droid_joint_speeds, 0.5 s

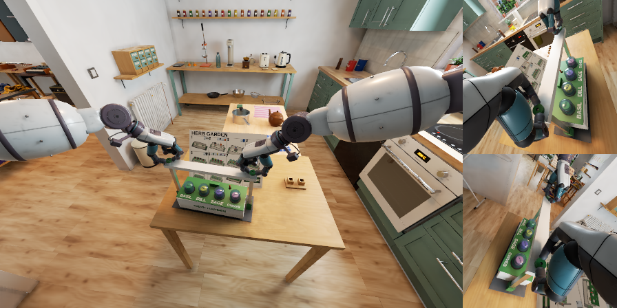R joints 133 36 -133 116 116 -22 -20, 585 -21 257, -1 0 -100, 24 97 0, 9, tips 24 37 133, 27 75 135, 9 56 79. L joints 116 75 -110 110 110 -47 -36, 611 334 257, 0 0 -100, -49 87 -1, 8, tips 25 -37 133, 26 -76 135, 9 -55 79. Torso joints 529. Base. Camera 161 10 713, 75 9 -65, 12 -99 0

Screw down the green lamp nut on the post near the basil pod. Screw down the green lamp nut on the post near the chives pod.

[0.30, -0.27, -0.41, 0.11, -0.60, 0.42, 1.07, 1.00, 0.000, 0.000, 0.000, 0.000, 0.000, 0.000, 0.000, 0.000, 0.000, -0.06, -0.07, 0.07, -0.12, 0.24, -0.20, -0.48, 1.00, 0.000, 0.000, 0.000, 0.000, 0.000, 0.000, 0.000, 0.000, 0.000, 0.000, 0.000, 0.000, 0.000]
